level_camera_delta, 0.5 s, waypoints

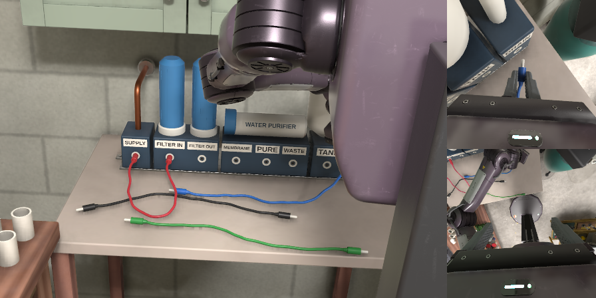R 293 98 956, 0 100 0, 99 0 -14, 110. L 346 612 1181, 29 91 31, 73 0 -69, 13. Base. Camera 686, 2 44 90, 100 -4 0

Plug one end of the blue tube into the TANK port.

R500500500500500500500 L470501502501458500488 B500500500
